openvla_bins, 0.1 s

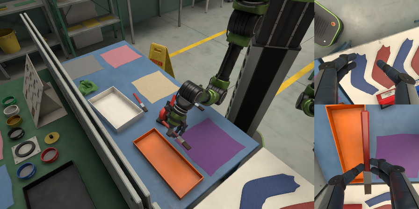R 89 139 923, 3 69 72, 77 -47 42, 11, tips 0 -13 145, 12 14 146, -12 16 146. L 700 225 813, 7 80 59, 25 56 -79, 45, tips 0 32 145, 12 -31 147, -12 -31 147. Base. Camera 944, -3 -69 -72

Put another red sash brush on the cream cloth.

129 128 128 128 128 128 0 128 128 128 128 128 128 128 128 128 129 128 128 128 128 128 92 128 128 128 128 128 128 128 128 128 127 126 127
